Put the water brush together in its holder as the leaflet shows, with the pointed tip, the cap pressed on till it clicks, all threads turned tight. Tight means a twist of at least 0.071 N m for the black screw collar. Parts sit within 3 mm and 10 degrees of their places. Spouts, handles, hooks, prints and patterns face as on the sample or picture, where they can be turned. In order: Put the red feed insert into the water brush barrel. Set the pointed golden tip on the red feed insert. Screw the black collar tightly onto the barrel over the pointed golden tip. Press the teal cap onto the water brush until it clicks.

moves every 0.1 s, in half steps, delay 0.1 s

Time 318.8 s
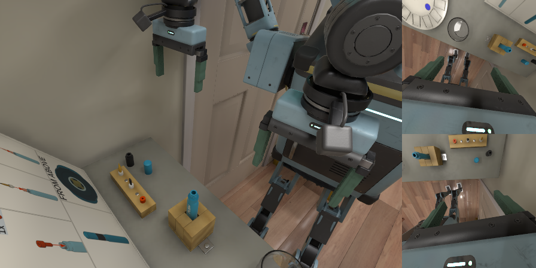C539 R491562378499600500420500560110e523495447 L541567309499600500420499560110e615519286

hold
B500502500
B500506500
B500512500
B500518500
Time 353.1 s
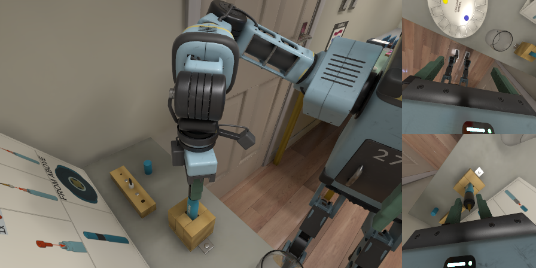C539 R504596326500600500538500407034e516536402 L576567282499600500420499560110e650519260

R500500500498394500500e495516503
R500500500500404500500
R500500500500428500500
R500498500500464500500
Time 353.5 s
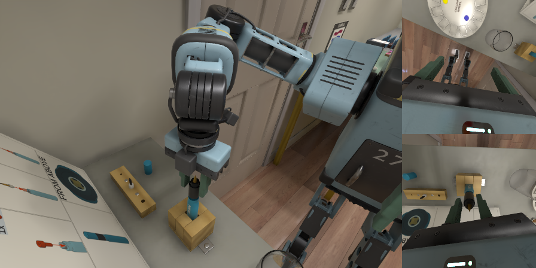C539 R504596326500600500591500459034e516539402 L576567282499600500420499560110e650519260

R500500500
hold
hold
R500500500500500500488
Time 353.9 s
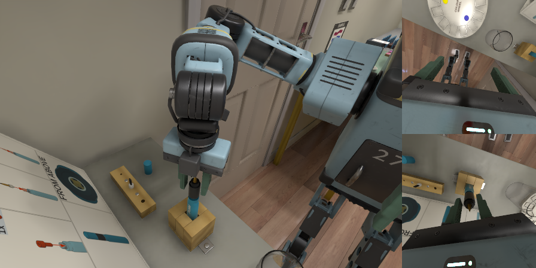C539 R504596326500600500594500467034e516539402 L576567282499600500420499560110e650519260

hold
hold
hold
R500500500500516500500
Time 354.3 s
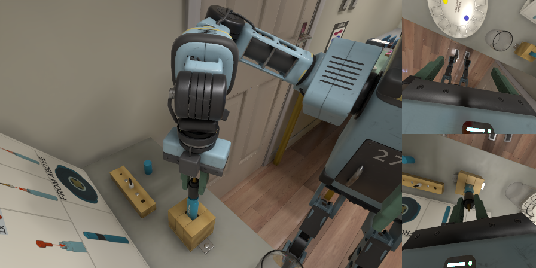C539 R504596326500600500594500467024e516539402 L577567282499600500420499560110e650519260

R500502500500552500500
R500502500500582500500
R500502500500598500500
R500502500500604500500e502494500
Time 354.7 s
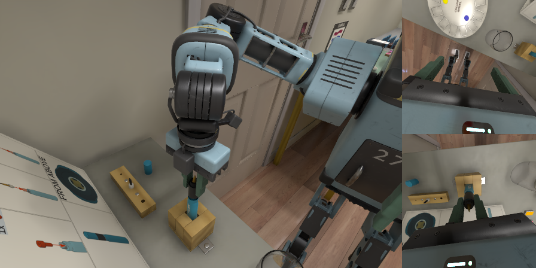C539 R504596326500600500564500423024e516537402 L577567282499600500420499560110e650519260

R500504500502608500500
R500504500502608500500
R500504500500608500500e502496500
R500504500500608500500
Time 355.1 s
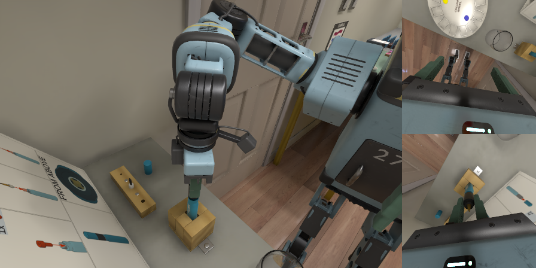C539 R504596326500600500487500401024e517535402 L577567282499600500420499560110e650519260

R500504502502608500500
R500504500502608500500
R500504500502608500500
R500504500502608500500e502494500
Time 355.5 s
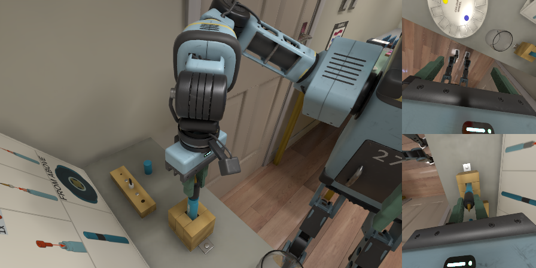C539 R504597326500600500418499442024e518532401 L577567282499600500420499560110e650519260

R500504502500608498500
R498504502500608498500
R500504500502608500500
R500504500502608500500
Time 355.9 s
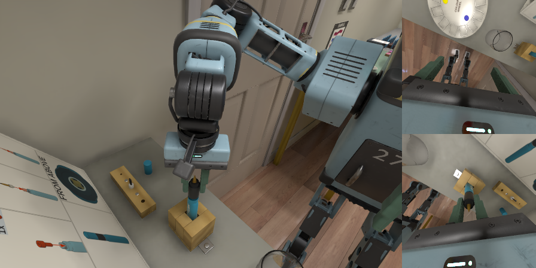C539 R504597326499600499402500521024e519530401 L577567282499600500420499560110e650519260

R500504500502608498500
R500504500502608498500
R498504502502608500500
R498504502500608500500
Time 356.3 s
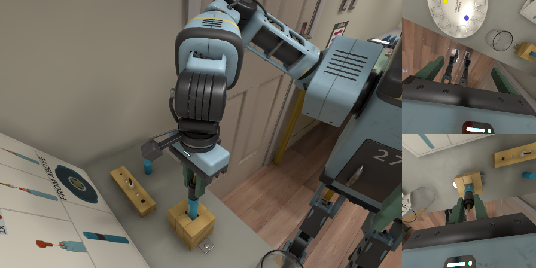C539 R504597326500600500449500586024e520526400 L577567282499600500420499560110e650519260

R500504502500608500500
R500504500502608500500
R500504500502608498500
R500504502502608498500e508484490
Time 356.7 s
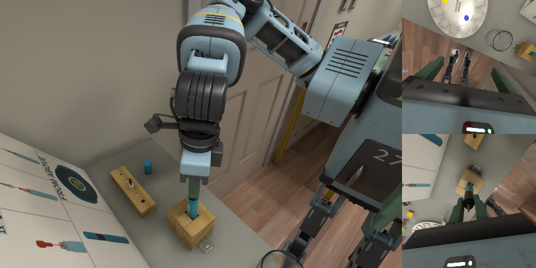C539 R504597326500600500528500596024e523521398 L577567282499600500420499560110e650519260

R500504502502608500500
R500504502502608500500
R500504502502608500500
R500504502502604500500
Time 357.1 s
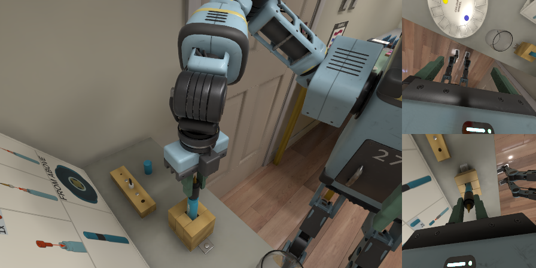C539 R504597326500600500590500545024e526516395 L577567282499600500420499560110e650519260

R500504502502596500500
R500504502502572498500
R500504502500536498500
R500504500500510500500
